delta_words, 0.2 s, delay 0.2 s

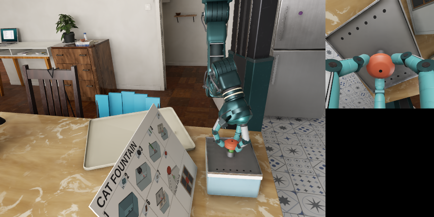R 203 450 604, 0 100 -1, -38 1 93, 42, tips 0 -28 151, 27 15 151, -25 15 151. Base. Camera 592, -3 46 89, 100 6 0

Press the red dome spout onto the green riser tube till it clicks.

R down 14 close 15t500531484i462478475m538480476 B500500500
